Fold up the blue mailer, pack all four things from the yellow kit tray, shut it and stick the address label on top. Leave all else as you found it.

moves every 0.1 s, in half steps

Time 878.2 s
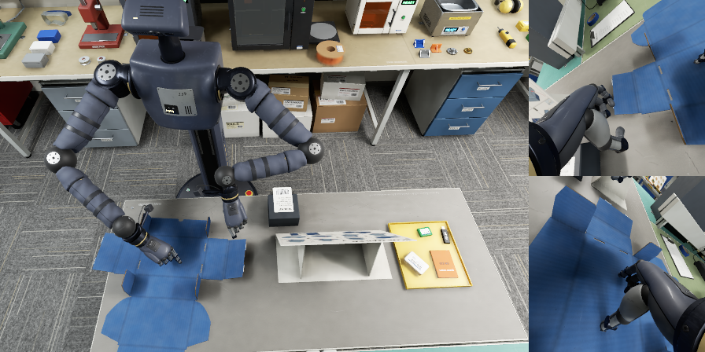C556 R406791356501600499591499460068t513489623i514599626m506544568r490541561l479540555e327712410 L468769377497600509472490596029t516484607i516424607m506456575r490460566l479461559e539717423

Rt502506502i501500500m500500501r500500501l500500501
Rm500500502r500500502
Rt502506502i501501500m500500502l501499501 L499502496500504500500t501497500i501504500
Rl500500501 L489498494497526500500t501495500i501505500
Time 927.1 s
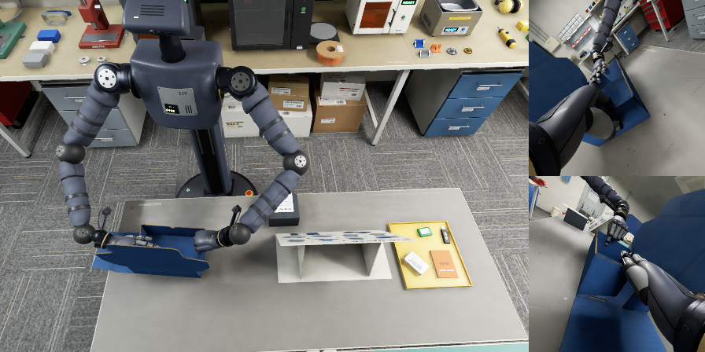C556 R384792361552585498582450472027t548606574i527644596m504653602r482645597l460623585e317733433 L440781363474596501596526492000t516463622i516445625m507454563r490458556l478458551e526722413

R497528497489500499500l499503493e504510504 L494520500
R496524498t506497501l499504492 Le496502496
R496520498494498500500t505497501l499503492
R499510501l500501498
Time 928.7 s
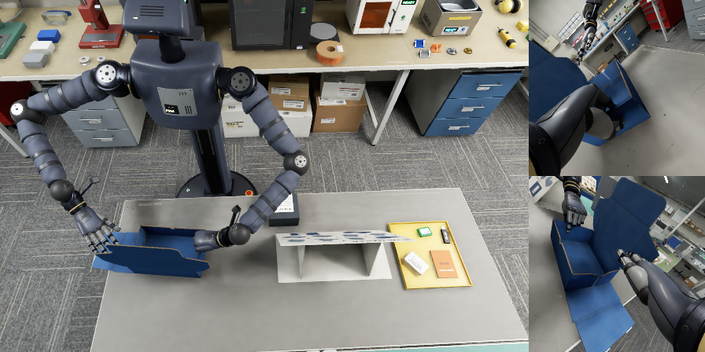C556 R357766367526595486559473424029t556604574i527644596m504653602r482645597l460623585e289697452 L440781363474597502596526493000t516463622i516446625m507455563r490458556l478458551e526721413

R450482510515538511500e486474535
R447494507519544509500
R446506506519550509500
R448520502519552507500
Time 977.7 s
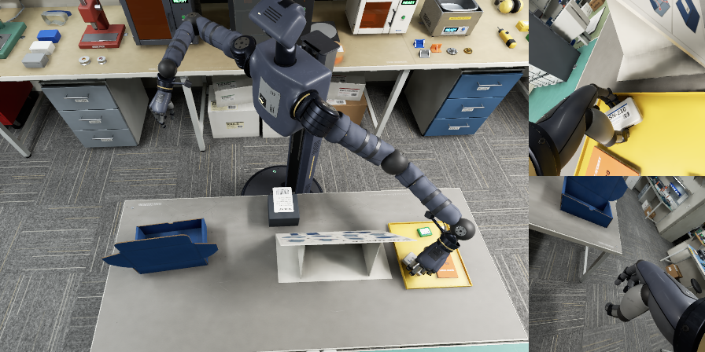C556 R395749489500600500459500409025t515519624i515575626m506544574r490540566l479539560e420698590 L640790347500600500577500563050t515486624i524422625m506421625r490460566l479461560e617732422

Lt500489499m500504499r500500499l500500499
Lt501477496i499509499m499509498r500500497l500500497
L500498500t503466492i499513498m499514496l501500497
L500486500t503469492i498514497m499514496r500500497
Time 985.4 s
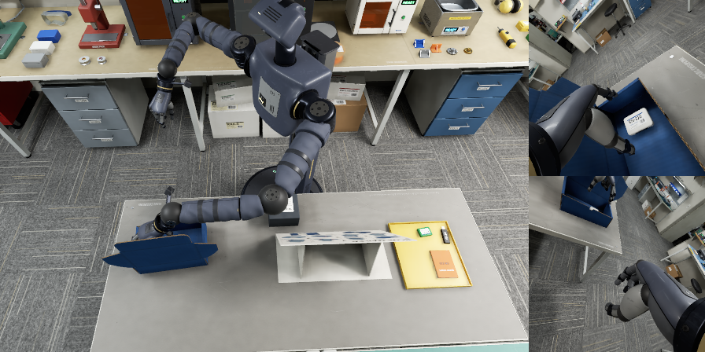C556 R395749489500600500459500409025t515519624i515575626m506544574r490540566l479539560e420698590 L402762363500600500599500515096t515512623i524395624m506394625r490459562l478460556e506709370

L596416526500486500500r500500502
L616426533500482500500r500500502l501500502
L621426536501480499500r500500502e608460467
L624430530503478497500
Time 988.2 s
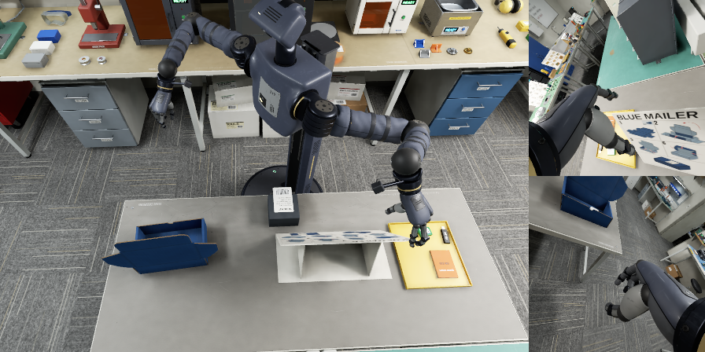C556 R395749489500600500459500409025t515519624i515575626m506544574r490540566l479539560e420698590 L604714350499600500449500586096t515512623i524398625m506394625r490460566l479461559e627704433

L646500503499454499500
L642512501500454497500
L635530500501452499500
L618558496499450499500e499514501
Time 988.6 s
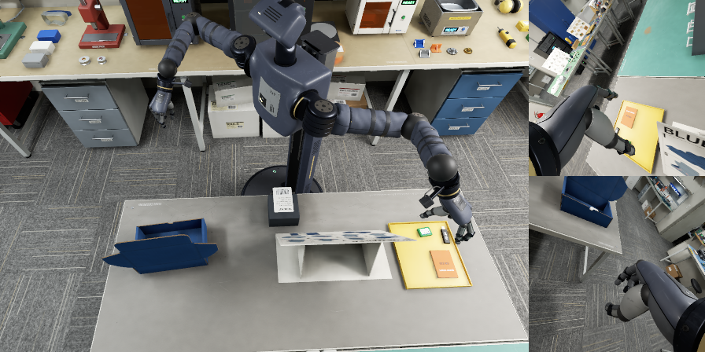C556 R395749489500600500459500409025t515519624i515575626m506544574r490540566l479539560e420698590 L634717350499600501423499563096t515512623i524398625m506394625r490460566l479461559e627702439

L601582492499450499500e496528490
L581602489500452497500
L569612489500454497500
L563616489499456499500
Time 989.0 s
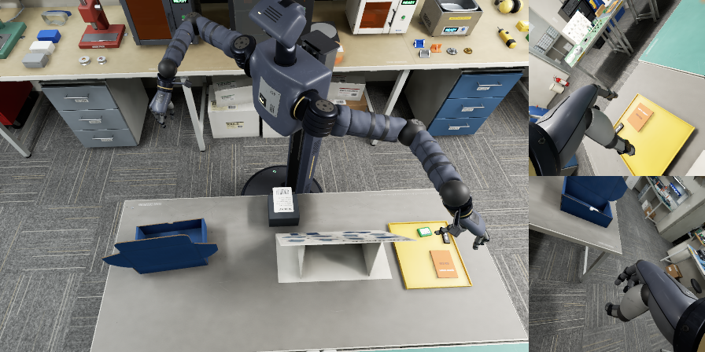C556 R395749489500600500459500409025t515519624i515575626m506544574r490540566l479539560e420698590 L653738349499600500405499532096t515512623i524398625m506393625r490460566l479461559e626709436

L560616489499456499500
L554614489499458499500
L547610490500464497500
L530602492500476497500
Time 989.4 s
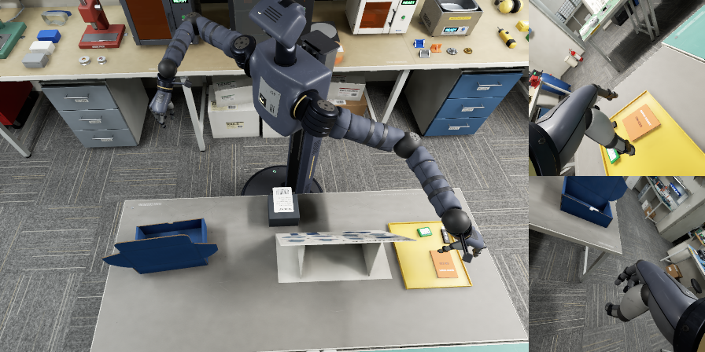C556 R395749489500600500459500409025t515519624i515575626m506544574r490540566l479539560e420698590 L665762348499600500400499502096t515512623i524397625m506393625r490460566l479461559e624716428

L513592494
L502558496499498499500
L499520499
hold
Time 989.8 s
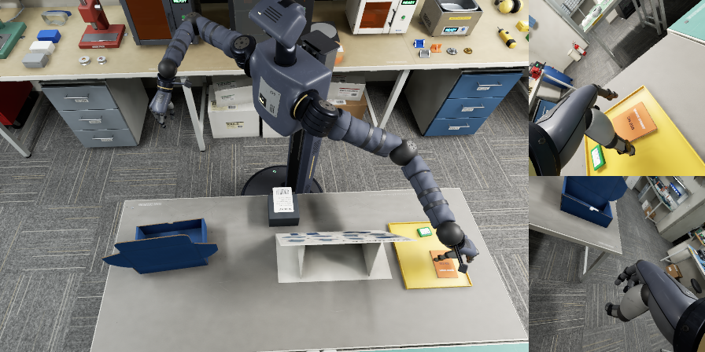C556 R395749489500600500459500409025t515519624i515575626m506544574r490540566l479539560e420698590 L667775347500600500400500498096t515512623i524397625m506393625r490460566l479461559e622721425

hold
hold
hold
hold
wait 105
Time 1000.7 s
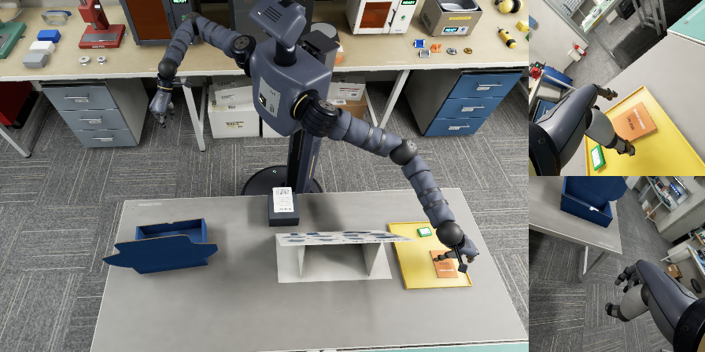C556 R395749489500600500459500409025t515519624i515575626m506544574r490540566l479539560e420698590 L667775347500600500400500498096t515512623i524396625m506393625r490460566l479461559e622721425

L498534504t500489502i500505501m500505500
L500564508500502500500i500505501
L500564508t500490501i500504500m500505500
L500546503500502500500t500494500i500499499m500505500
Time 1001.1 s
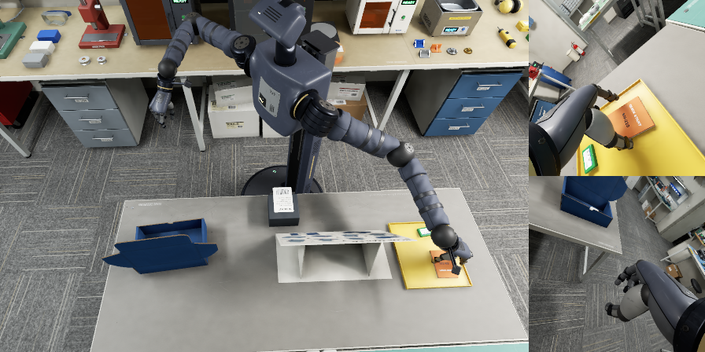C556 R395749489500600500459500409025t515519624i515575626m506544574r490540566l479539560e420698590 L667785348500600500400500499086t515502625i523404627m506398625r490460566l479461559e620725426

L499534501t500495500i500496498m500505500
L500528500t500494500m500505500
L500516500t500494500i501491498m500505500
Lt500495500m500505500
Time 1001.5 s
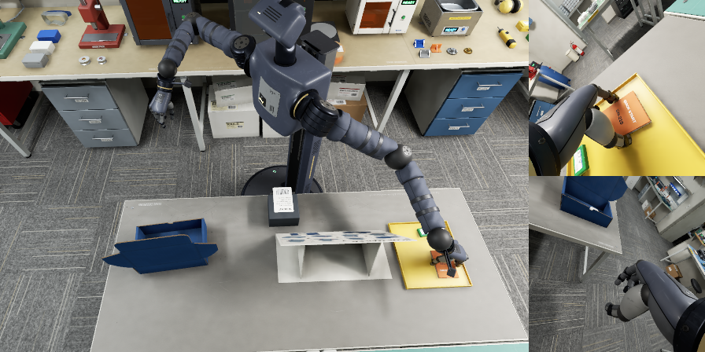C556 R395749489500600500459500409025t515519624i515575626m506544574r490540566l479539560e420698590 L667790348501600500400501499077t515496624i523404627m506404625r490460566l479461559e619727425

Lt500495500m500505500
Lt500495500m500505500
Lt500495500m500505500
L501502501t500499500m500506500
L501492501t500493500i500501500m500504500
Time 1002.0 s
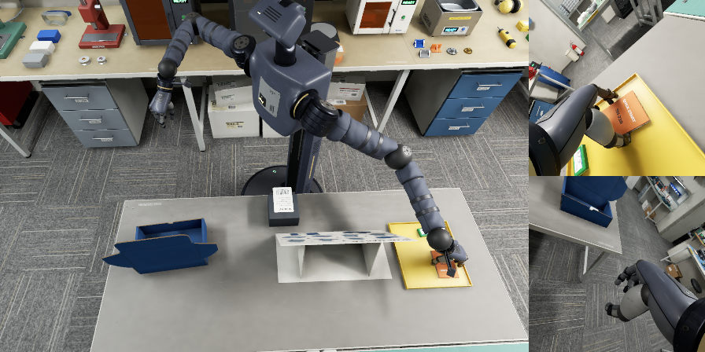C556 R395749489500600500459500409025t515519624i515575626m506544574r490540566l479539560e420698590 L667790348500600500400500499076t515494624i524398626m506407625r490460566l479461559e619727425

L501476501t501480499i499507502m500509500r500499498l500500498
L500456500t502468496i499513503m500514499r500500497
L499442501t501468495i499511502m500517498l501500497
L499432501i499511501m500521497r500500497
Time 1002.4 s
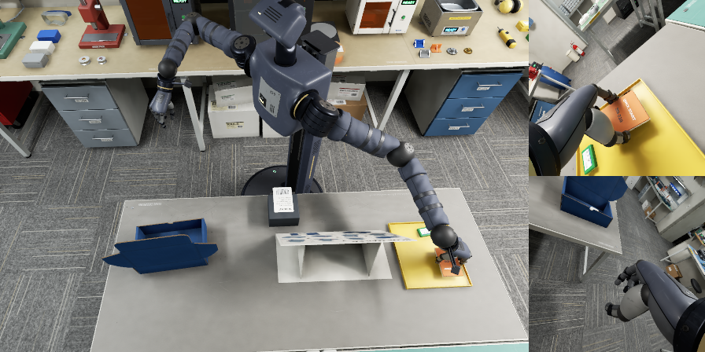C556 R395749489500600500459500409025t515519624i515575626m506544574r490540566l479539560e420698590 L667784348500600500400500499069t516489624i523405627m506406625r490460564l479461558e621724426

L500432500t501470494m500522497r500500497l501499498
L499456499l500500498
L499484499i500510501r500500497l500500498
hold
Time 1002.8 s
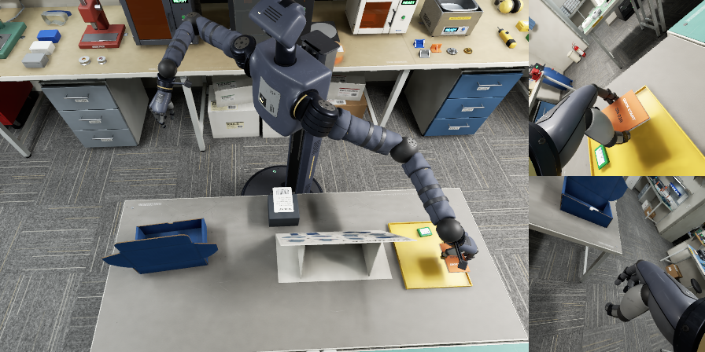C556 R395749489500600500459500409025t515519624i515575626m506544574r490540566l479539560e420698590 L666773348500600500400500499068t516489625i523405627m506406625r490460561l479460555e622720427

Lt500470494r500499497l500499498
L497492500500502500500
L477448502500516500500
L456402505500530500500r500499498l500499498
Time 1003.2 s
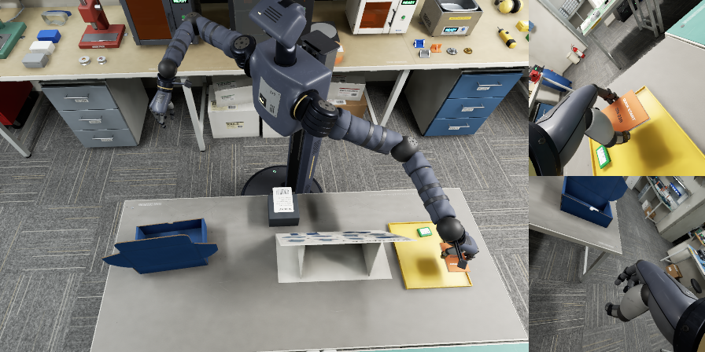C556 R395749489500600500459500409025t515519624i515575626m506544574r490540566l479539560e420698590 L665769348500600500400500504068t516489624i523406627m506406625r490459558l479459553e623718429

L446378509500536500500
L443376508500538500500
L443378506500538500500r499498499e510462529
L443378503501538501500e507464520
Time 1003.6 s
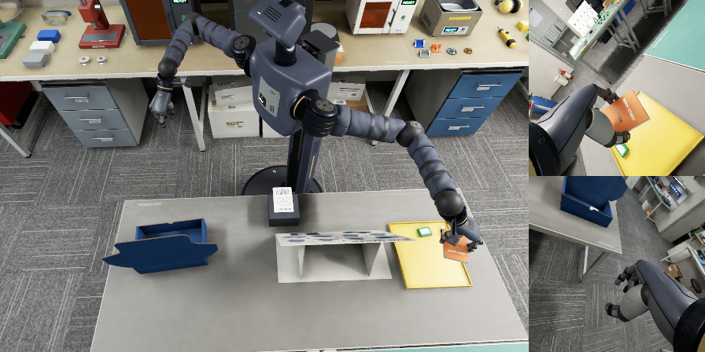C556 R395749489500600500459500409025t515519624i515575626m506544574r490540566l479539560e420698590 L653742350501600500405501531068t515489624i523406627m506406625r490458556l478458551e626709437

L438380503501540501500
L426386505501542501500
L404406504501542501500
L383428498501544501500
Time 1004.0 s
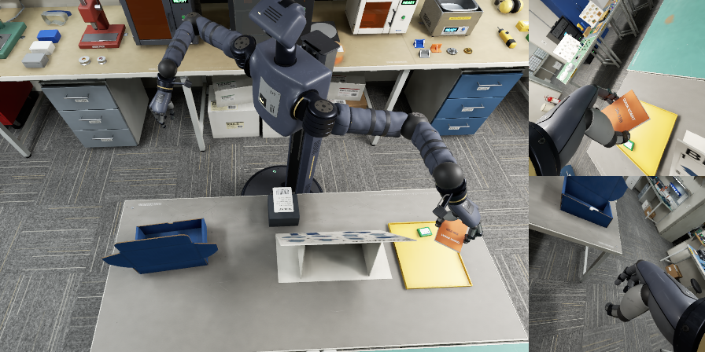C556 R395749489500600500459500409025t515519624i515575626m506544574r490540566l479539560e420698590 L637719351501600500418500557068t515489624i523406627m506406625r490457556l478458551e627702439

L366458492500542500500
L356482490499540501500
L352496491500540503500e495504456
L350498490501540501500e494502443
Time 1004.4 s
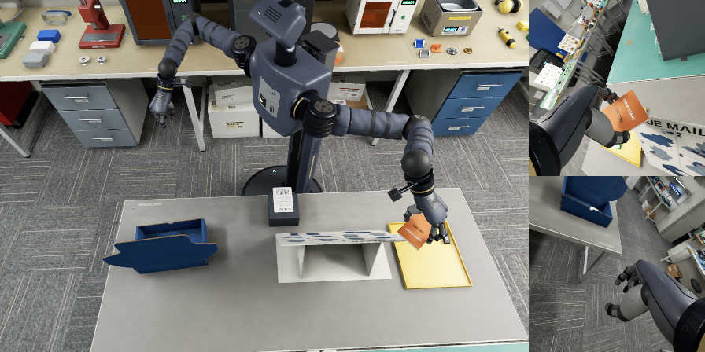C556 R395749489500600500459500409025t515519624i515575626m506544574r490540566l479539560e420698590 L607713349501600499439501579068t515489624i523406627m506406625r490457556l478458551e627700433

L350500490501540501500e489500429
L350500490501538501500e487488423
L350498490501538501500e484464423
L349498491500538503500e475460415
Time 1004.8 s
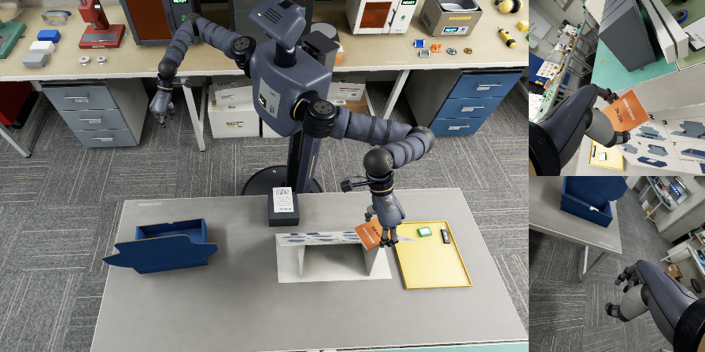C556 R395749489500600500459500409025t515519624i515575626m506544574r490540566l479539560e420699590 L576713347501600500464501593068t515489624i523406627m506406625r490457556l478458551e624697417

L350500492500540503500e461476403
L350500492500540503500e449488393
L352500491501538501500
L352502494501536501500
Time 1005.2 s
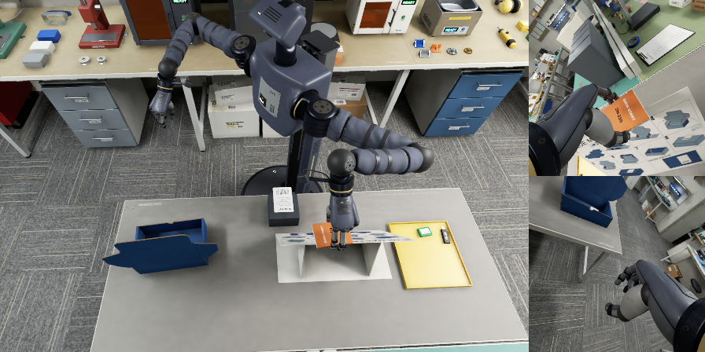C556 R395749489500600500459500409025t515519624i515575626m506544574r490540566l479539560e420698590 L544713346501600500492500600068t515489624i523406627m506406625r490457556l478458551e614692395

L353508504501532501500
L353514517499526501500
L357522530499520501500
L362530538499514501500
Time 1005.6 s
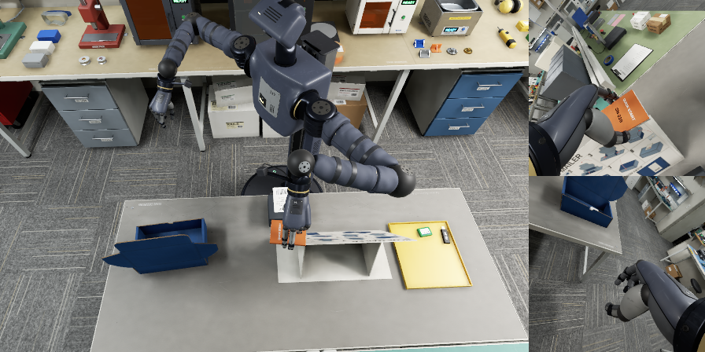C556 R395749489500600500459500409025t515519624i515575626m506544574r490540566l479539560e420698590 L512716349501600500512500599068t515489624i523406627m506406625r490457556l478458551e592692374

Re499500501 L366536546501510501500e373510428
L369540551501508501500e366510441
L370540556499506501500e358512453
L370544556500504500500
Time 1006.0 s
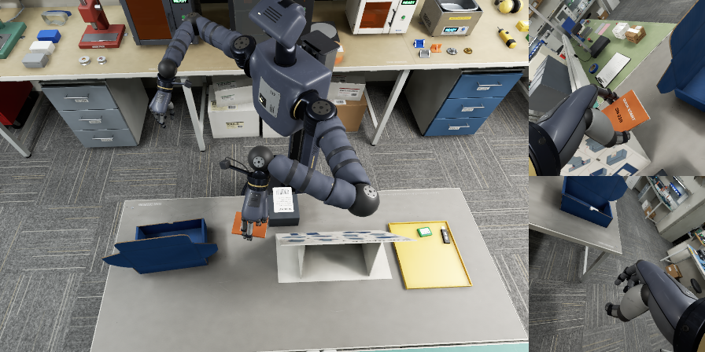C556 R395749489500600500459500409025t515519624i515575626m506544574r490540566l479539560e420698590 L484725360500600500518500598068t515489624i523406627m506406625r490457556l478458551e563695361

L370544553e357506481
L372548546e361494496
L375556532499496501500e372504508
L382566515499488501500e377524519
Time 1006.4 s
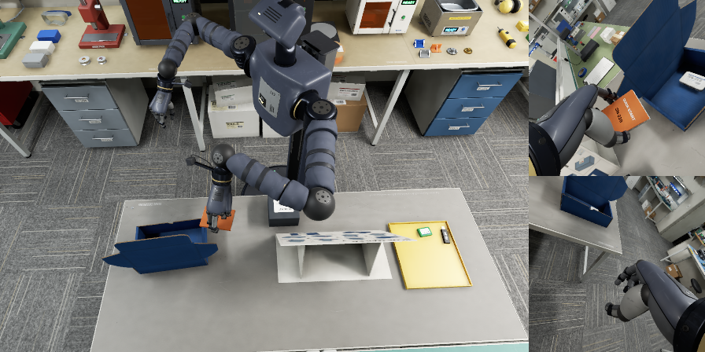C556 R395749489500600500459500409025t515519624i515575626m506544574r490540566l479539560e420698590 L456735370501600500518500598068t515489624i523406627m506406625r490457556l478458551e533696360

L388576496500478503500e390534527
L396584481500472503500e401538533
L404588474500470500500e403538542
L409588474499472501500
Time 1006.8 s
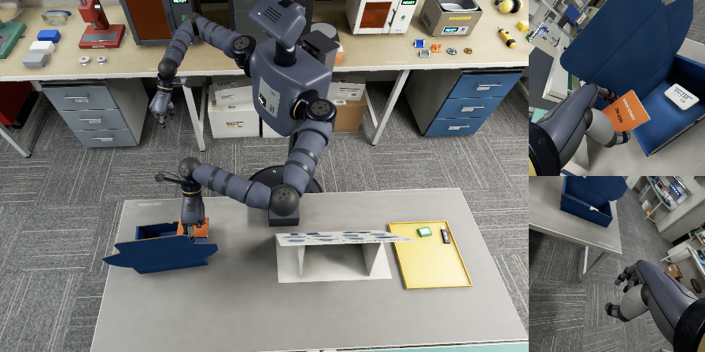C556 R395749489500600500459500409025t515519624i515575626m506544574r490540566l479539560e420698590 L433753368501600501499499600068t515489624i523406627m506406625r490457556l478458551e509704367

L430592479499478501500
L456596484499486501500
L481594488500492503500
L496592493e493540517
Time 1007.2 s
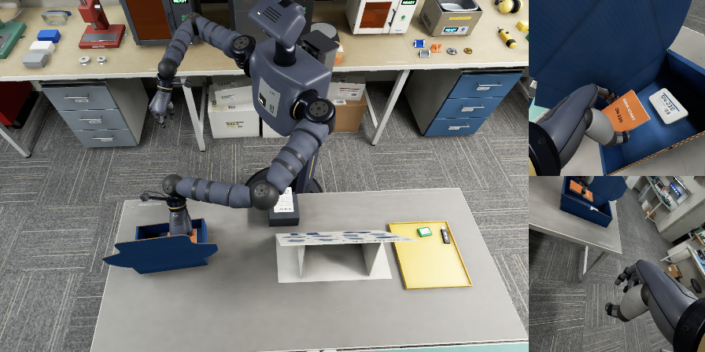C556 R394749489500600500459500409025t515519624i515575626m506544574r490540566l479539560e420698590 L422773365501600500487500599068t515489624i523406627m506406625r490457556l478458551e498714376

L502586496e498540515
L503576497e501544516
L503556500e498534513
L501536499
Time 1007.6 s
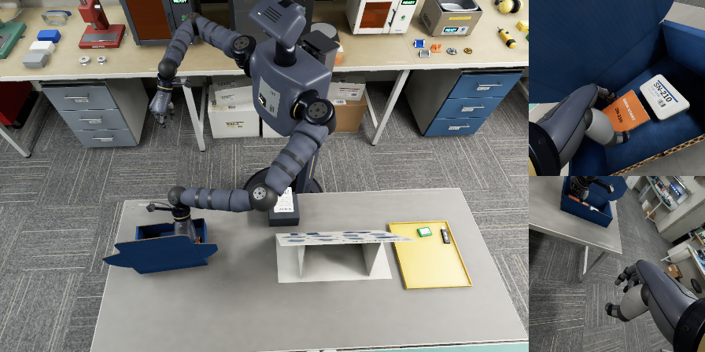C556 R395749489500600500459500409025t515519624i515575626m506544574r490540566l479539560e420698590 L422789365500600500487500599068t515489624i523406627m506406625r490457556l478458551e497722380

L501516499
Lt499470494
hold
hold
L501502499t499484499i500505501m500511500
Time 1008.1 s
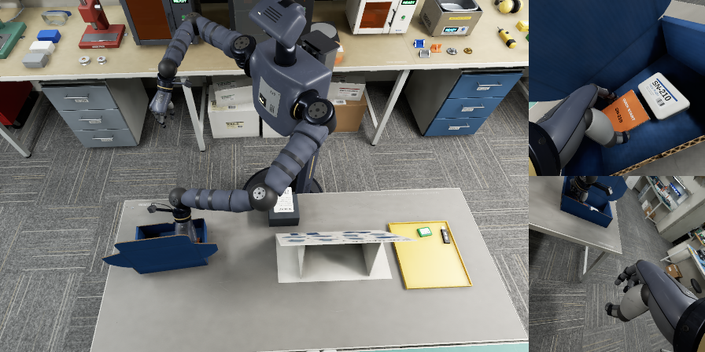C556 R395749489500600500459500409025t515519624i515575626m506544574r490540566l479539560e420698590 L422790365500600500487500599068t515489624i523406627m506407625r490457556l478458551e497722380

L501500499t501500500i501500500m500500501
Lt500501500i500498500m500499500
Lt501502500i500497500m500497500
L501500499t500503500i500496500m500496500
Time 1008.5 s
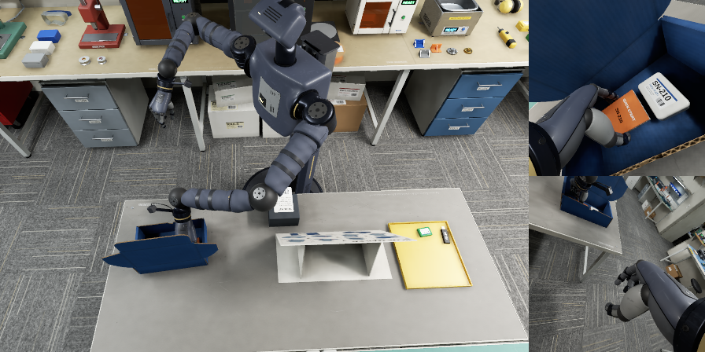C556 R395749489500600500459500409025t515519624i515575626m506544574r490540566l479539560e420698590 L422790365500600500487500599073t515492624i524403627m506405625r490457556l478458551e497722380

L501496499t500510500i500495499m500492500r500501502l500501501
L500482500t500519499i500493498m500487500r501503503l501503503
L500462500t500515499i500494498m500491500r500501505l501502505
L500434500t500509499i500496499m500496500r500501503
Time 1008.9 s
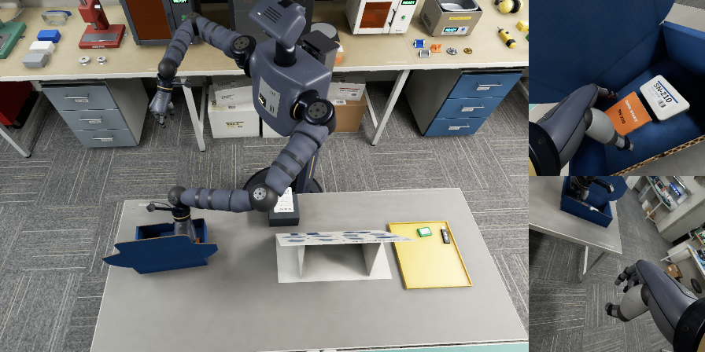C556 R395749489500600500459500409025t515519624i515575626m506544574r490540566l479539560e420698590 L422786365500600500487500599096t515509624i524396625m506393625r490459559l479461554e498721379

L500412500m500502500r499499505l500500502
L500402500i500497499r500501505l500500502e502450482
L501410501r500501505
L500444500
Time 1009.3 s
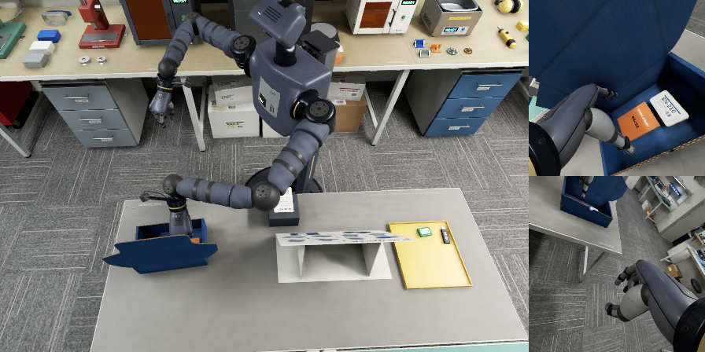C556 R395749489500600500459500409025t515519624i515575626m506544574r490540566l479539560e420698590 L422767365500600500487500599096t515511623i524396625m506395625r490460565l478461557e499712375

L500480500i500501500l501500502
Li500501500
hold
L504494502t500493501i500501500m500504500l500500501
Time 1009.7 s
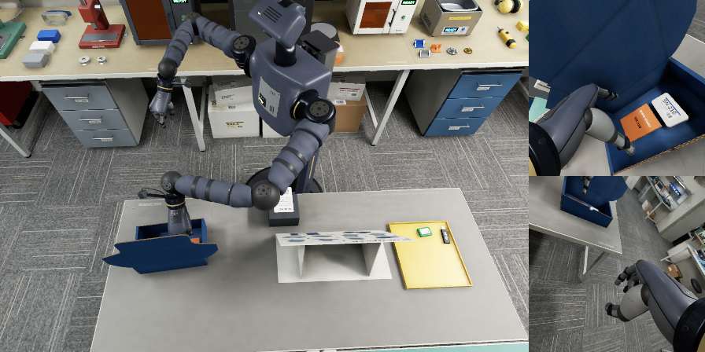C556 R395749489500600500459500409025t515519624i515575626m506544574r490540566l479539560e420698590 L422764365500600500487500599096t515511623i523400626m506395625r490460566l479461559e499711375

L525460507500508500500t500486501i500507499m500512500
L553422514500516500500m500512500
L584406521500526500500i501505498m500512500e585458448
L605408527500532500500i501508499m500510500e605444446
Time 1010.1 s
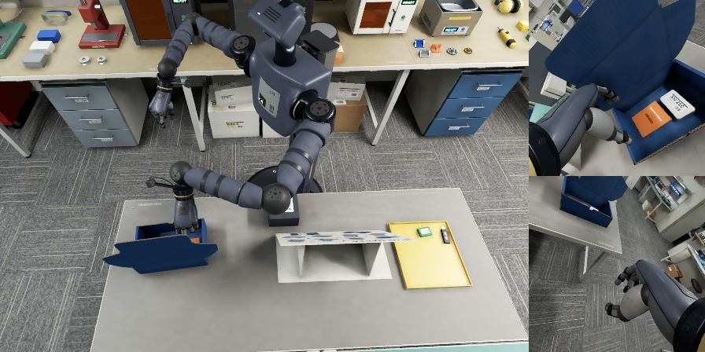C556 R394749489500600500459500409025t515519624i515575626m506544574r490540566l479539560e420698590 L430754367500600500495500600075t515498627i523408626m506406625r490460566l479461559e509705368

L618414523501532499500t499498498i500505500m500505500e614438453
L624420515501528499500i500506500m500504500e624446464
L628432495500520497500t500496500e633460477
L633440477500512497500t500498500
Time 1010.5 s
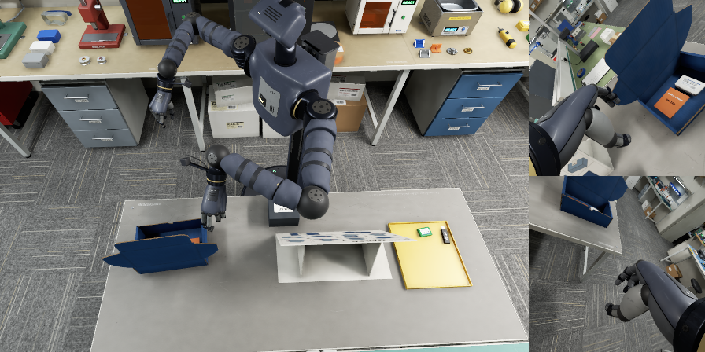C556 R395749489500600500459500409025t515519624i515575626m506544574r490540566l479539560e420698590 L458734370499600499518501598065t515494624i524415625m506414625r490460566l479461559e535694359

L635450461t500492500i500504500m500505499r500500498l500500499
L634456452501500499500t500498500i500501500m500501500r500500499l501500500
L633460447501498499500i500499500r500500501
L631460449501496499500r500500501l500500501
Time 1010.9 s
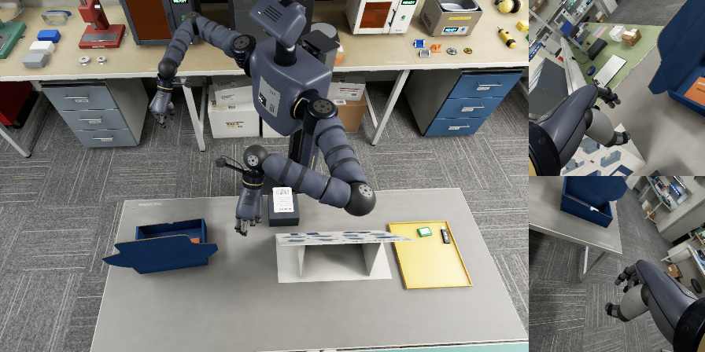C556 R395749489500600500459500409025t515519624i515575626m506544574r490540566l479539560e420698590 L486724360500600500520500598059t515490624i524417625m506416625r490460566l479461559e568692362

L631460451m500499500
L634462454501496499500
L639466463500496500500e622514584
L641472475500494500500e613522595
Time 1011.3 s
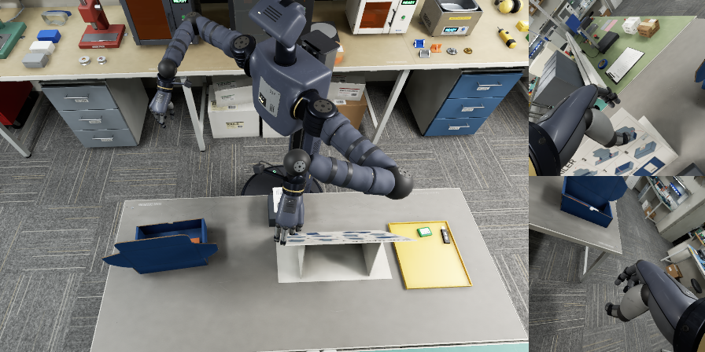C556 R395749489500600500459500409025t515519624i515575626m506544574r490540566l479539560e420698590 L515716350500600500517500599061t515491624i524415625m506415625r490460566l478461560e597693377

L642480490499494499500e604526606
L644488504499492499500e592530616
L645496517500490500500
L645498523500490500500
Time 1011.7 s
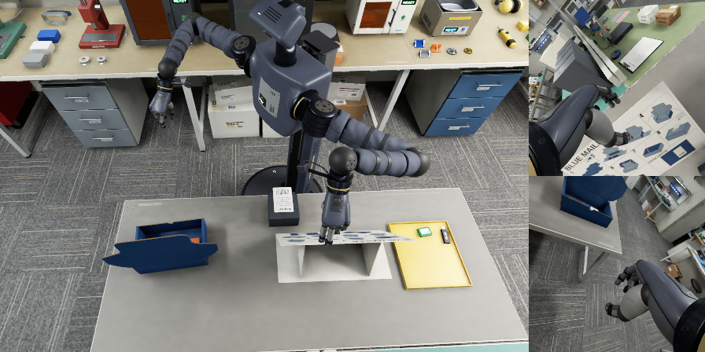C556 R395749489500600500459500409025t515519624i515575626m506544574r490540566l479539560e420698590 L546714350499600500511500599061t515491624i524415625m506415625r490460566l478461560e617700402

L645500526501492499500e549540631
L643500527501490499500e528552615
L643502527501490499500e515560603
L643502527501490499500e507550594
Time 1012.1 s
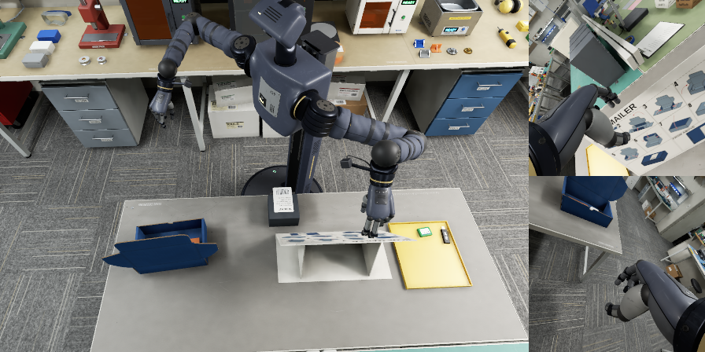C556 R395749489500600500459500409025t515519624i515575626m506544574r490540566l479539560e420698590 L577714355499600500504500600061t515491624i524415625m506415625r490460566l478461560e625711427

L643502527499490499500e497546581
L644500529499490499500e483568537
L644500529501492499500e473578494
L642504526501492499500e474564480
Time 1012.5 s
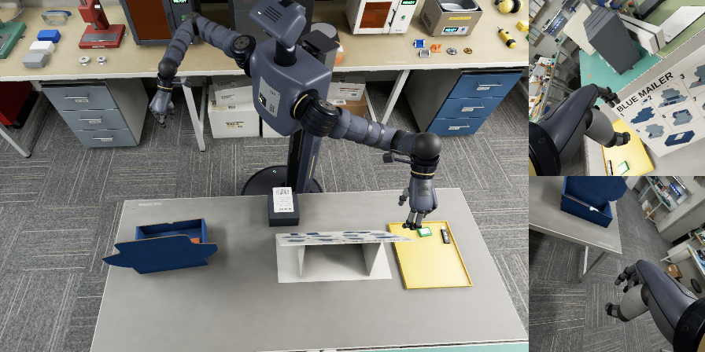C556 R395749489500600500459500409025t515519624i515575626m506544574r490540566l479539560e420698590 L608714361499600500498500600061t515491624i524415625m506415625r490460566l478461560e622724437

L639512525501490499500e480546483
L636524528500490497500e482536486
L619550533500490497500e471552477
L599578535500492497500e455570465
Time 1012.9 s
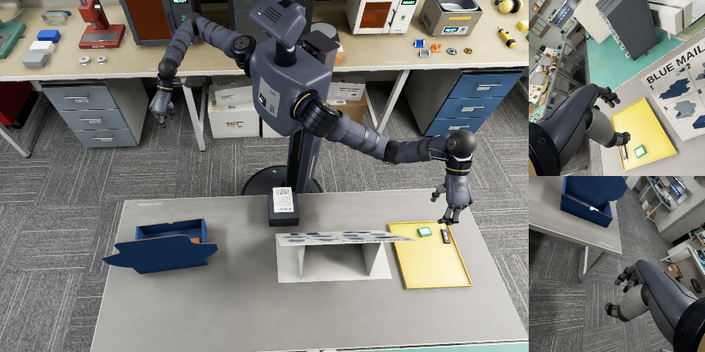C556 R395749489500600500459500409025t515519624i515575626m506544574r490540566l479539560e420698590 L637720367499600499491500600061t515491624i524415625m506415625r490460566l478461560e617735433

L575600532500492497500e439582453
L557614527502494496500e428580447
L548618527503494497500e426568445
L545616529501494499500e432552448
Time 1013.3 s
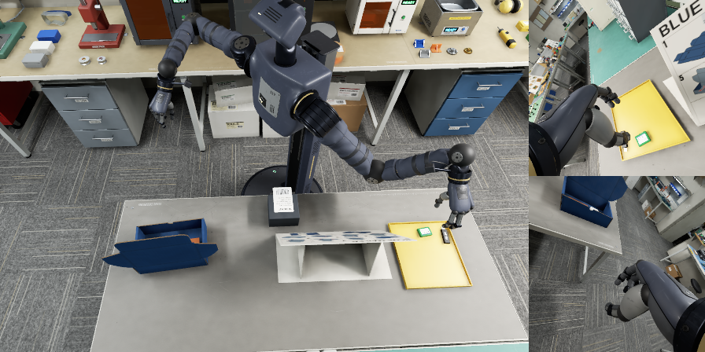C556 R395749489500600500459500409025t515519624i515575626m506544574r490540566l479539560e420698590 L650744374499600500486500599061t515491624i524415625m506415625r490460566l478461560e602751423

L542614529500494497500e440540457
L537612523500494497500e448530463
L525604513e454522467
L512588505e460516471
